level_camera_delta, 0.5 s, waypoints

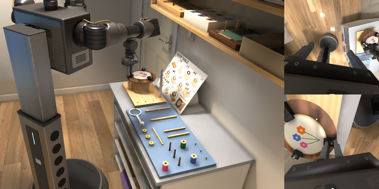R -49 774 1627, 0 100 0, -78 0 -63, 16. L -412 431 1725, 0 100 0, 99 0 -13, 110. Base. Camera 930, 2 50 87, 100 -5 0

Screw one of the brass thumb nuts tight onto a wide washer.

R500500500500500500512 L500500500 B500500500
